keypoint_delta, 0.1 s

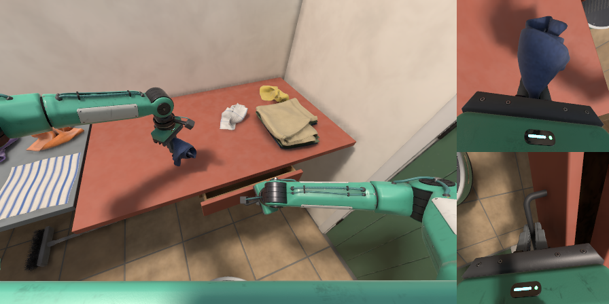R 125 709 359, -12 93 36, -33 -38 87, 10. L -212 523 485, -1 100 1, -42 1 -91, 13. Base. Head 0 48. Camera 1444, 0 75 67, 100 0 0

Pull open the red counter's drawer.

R506500484497498507504505490 L500500500503499505498499494 B500500500 E500500
